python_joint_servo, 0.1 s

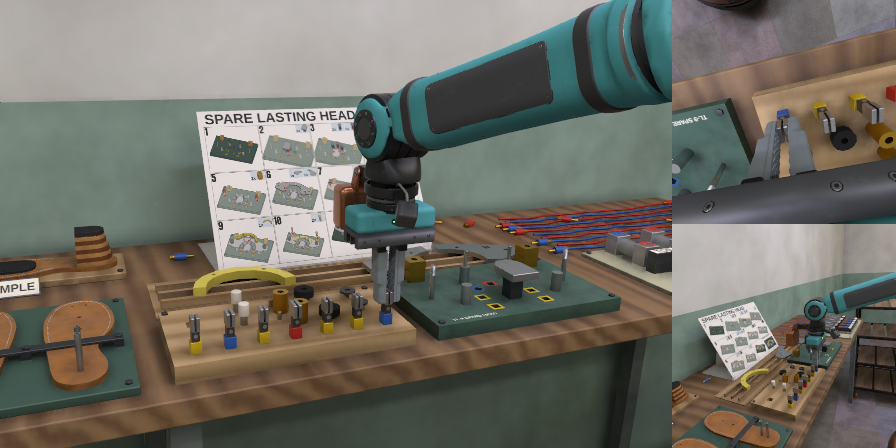R joints 45 0 107 0 72 10, 473 -416 46, 0 0 -100, 82 57 0, 10. Base. Camera 348 403 379, 23 -93 -28, -97 -24 2
arm.servo_j([0.791, -0.001, 1.872, 0.003, 1.265, 0.167])
arm.gripper.move(0.010)
base.move(0.000, 0.000, 0.000)

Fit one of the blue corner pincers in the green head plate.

arm.servo_j([0.791, -0.006, 1.850, 0.003, 1.292, 0.167])
arm.gripper.move(0.000)
